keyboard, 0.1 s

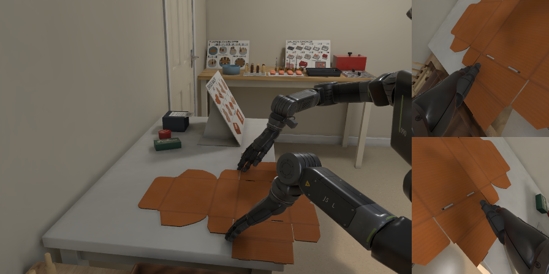R 223 514 1082, 25 97 5, -95 26 -17, 28, tips 56 104 75, 26 140 102, 3 154 102, -17 145 98, -40 123 85. L 151 515 651, 22 97 -12, 85 -25 -46, 29, tips 56 -104 75, 26 -142 99, 4 -153 102, -18 -145 97, -40 -123 85. Base. Camera 1330, 0 35 94, 100 1 0

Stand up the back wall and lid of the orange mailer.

R> d1 x1 index 0 1 -2 middle 1 1 0 L> d1 x1 index 0 -2 -2
